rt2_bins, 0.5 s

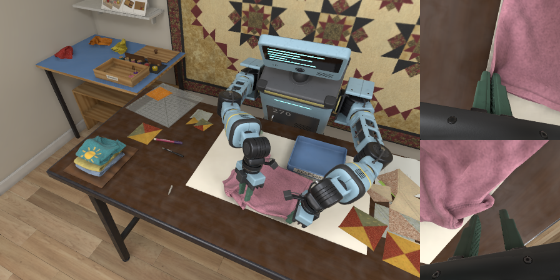R 676 -24 74, 21 -3 -98, 56 82 10, 28. L 671 151 32, -1 -35 -94, -100 -3 2, 3. Base. Camera 1265 152 900, -65 -35 -68, -46 89 -1

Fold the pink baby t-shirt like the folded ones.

0 131 130 119 122 129 136 196 128 128 128 128 128 128 255 128 128 128
